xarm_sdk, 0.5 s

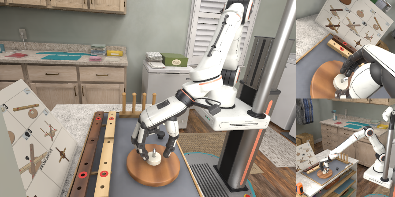R 557 431 64, 5 3 -100, 100 -4 5, 48, tips 21 22 177, 34 91 179, 10 92 179, -14 61 80, -31 60 73. Camera 672 878 448, -17 -91 -39, -98 16 6
arm.set_servo_cartesian([556.6, 430.6, 64.5, 177.3, -1.7, 87.6])
arm.set_gripper_position(302)
arm.move_thumb(20.7, 21.9, 177.0)
arm.move_index(33.8, 91.1, 178.7)
arm.move_middle(9.6, 92.2, 179.0)
arm.move_ring(-14.2, 60.8, 79.9)
arm.move_little(-31.4, 59.8, 72.6)

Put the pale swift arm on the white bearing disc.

arm.set_servo_cartesian([555.5, 430.3, 86.5, 177.3, -1.7, 87.6])
arm.set_gripper_position(453)
arm.move_thumb(21.4, 18.5, 176.9)
arm.move_index(34.0, 111.5, 177.6)
arm.move_middle(9.4, 111.9, 177.1)
arm.move_ring(-14.1, 56.1, 91.1)
arm.move_little(-31.3, 57.2, 81.9)
